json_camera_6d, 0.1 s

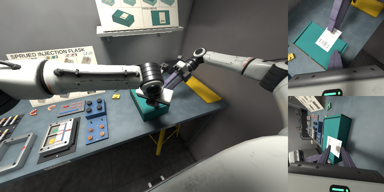R 116 -35 561, -70 68 21, 58 37 72, 44. L 65 39 487, 19 33 92, 92 28 -29, 0. Base. Head -22 44. Camera 1256, 0 -72 -69
{"right": {"position": [0.116, -0.035, 0.561], "rotation": [-0.412, -0.630, 0.658, 0.583, 0.372, 0.722], "gripper": 0.044}, "left": {"position": [0.065, 0.039, 0.487], "rotation": [0.351, -0.901, 0.254, 0.917, 0.276, -0.288], "gripper": 0.000}, "base": [0.000, 0.000, 0.000], "head": [-0.389, 0.766]}

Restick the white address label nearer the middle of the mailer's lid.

{"right": {"position": [0.115, -0.035, 0.561], "rotation": [-0.412, -0.631, 0.658, 0.583, 0.373, 0.722], "gripper": 0.044}, "left": {"position": [0.065, 0.043, 0.491], "rotation": [0.353, -0.899, 0.259, 0.917, 0.277, -0.289], "gripper": 0.000}, "base": [0.000, 0.000, 0.000], "head": [-0.389, 0.766]}
